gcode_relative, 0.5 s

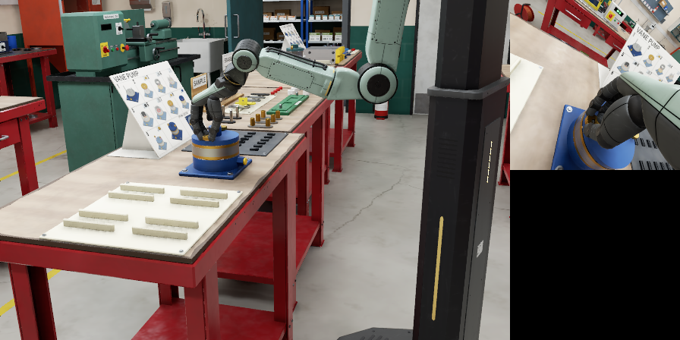R 527 221 116, 5 -1 -100, 100 1 5, 11, tips 23 41 148, 31 72 149, 7 71 149, -13 52 67. Base. Camera -507 1352 490, 58 -76 -30, -80 -60 -2

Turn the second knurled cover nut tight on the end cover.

G91 G1 X0.0 Y0.0 Z0.0 A0.0 B0.0 C0.0 S16.9
M100 (thumb) 0.7 -20.3 6.7
M100 (index) 1.8 11.6 3.2
M100 (middle) 0.1 9.9 3.2
M100 (ring) 0.0 -1.0 -0.1
